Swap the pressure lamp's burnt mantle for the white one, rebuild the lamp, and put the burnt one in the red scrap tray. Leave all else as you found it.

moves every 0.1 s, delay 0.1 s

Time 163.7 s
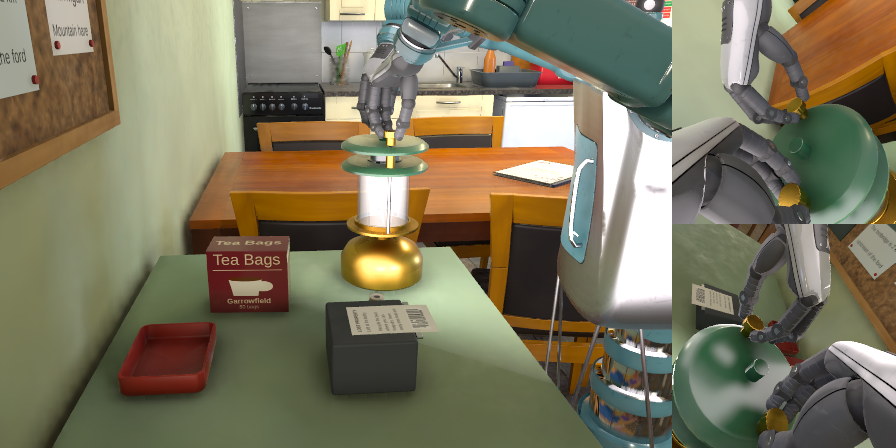C519 R521539512500600502431502428017t515531624i525562625m506563625e584497583 L524539483500600499552499414017t516468624i524436625m506437625e535489390

R501500500499549501500 L499500500501550500500e486547503
R500500500500551501500 L499500500500551500500e484552518
R500500500500554501500 L499500500500553500500
R500500500500557501500 L500500500500557501500
R500499500500557501500e477478453 L500500501501557501500
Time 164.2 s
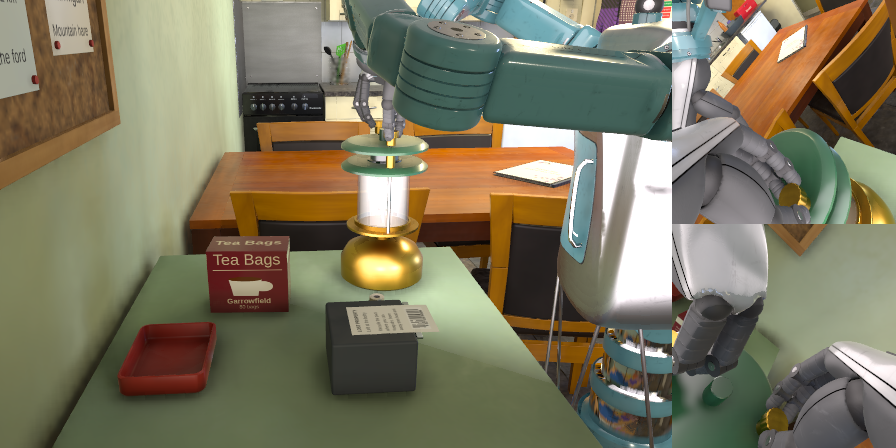C519 R521539512500600501401500513017t515531624i525562625m506563625e583483574 L524539483501600500462500408017t516468624i524436625m506437625e528511394

R500499500500539501500 L500500501501539500500
R500499500500516501500 L500500500500516500500
Lt500488496i499507498m500506498
Lt500490497i499505498m501505498
Rt502512497i498493498m500495498 Lt500492498i499504499m500504499
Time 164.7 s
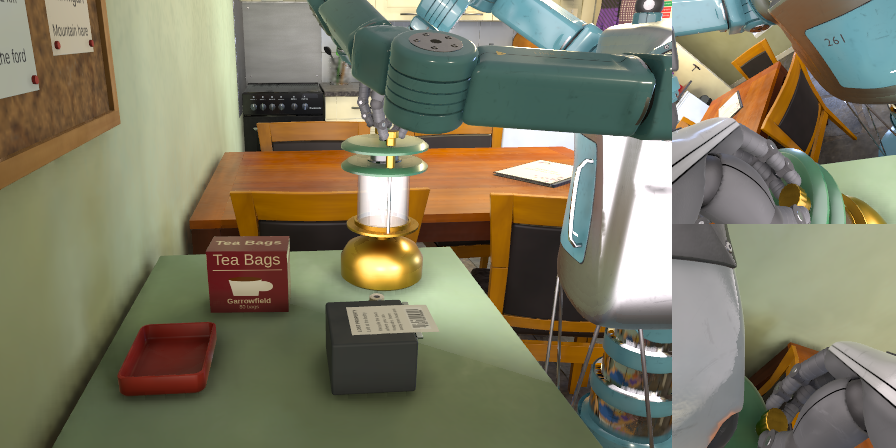C519 R521539512500600501417499555017t515531624i525562625m506563625e577477561 L524539483501600500425501434017t515469624i524437625m506437625e526513407

R500499500500498500500t501505499i499497499m500498499 L500500500499498501500t500497499i500502499m500502499
R500499500499495499500t500499500i500501500m500501500 L500499500499495502500t501500500i500499500m499500500
R500499501499485499500t500499500i500501500m500501500 L500499500500486502500t500501500i500499500m500499500
R500500500500474500500t500498500i500502500m500502500 L500500500500474501500t500501500i500498500m500498500
R501500500500460500500t499498500i500502500m500503500e517514533 L501500500500459500500t500502500i500498500m500498500
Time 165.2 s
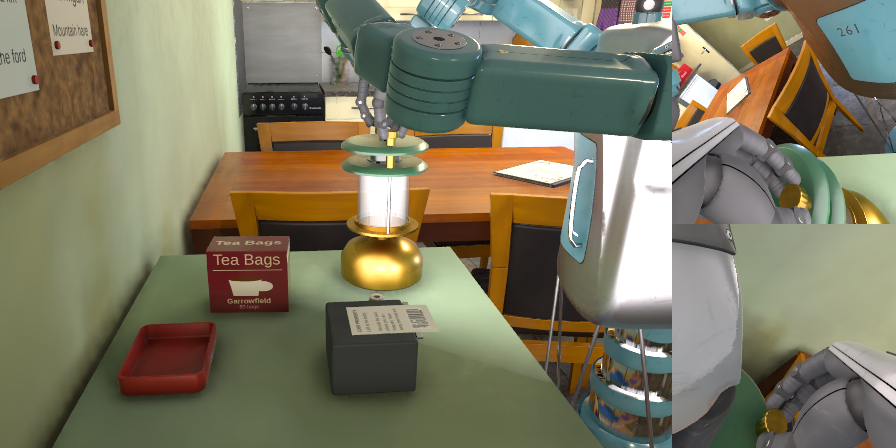C519 R521539512500600500409500542021t516528625i525564625m506564626e578478564 L524539483499600500435499424020t515471624i524435625m506435625e527513405

R501501501499449499500t499498500i500503500m500504500 L501500500500449500500t500503500i500497500m500497500
R501500501499446500500i500503500 L501499500501447500500e509480467
R500500501499448500500t500499500 L501500500502449500500t500502500m500499500
R499500501499451500500i499501500 L501500500502450500500
R499500500499452500500 L501500500501451500500
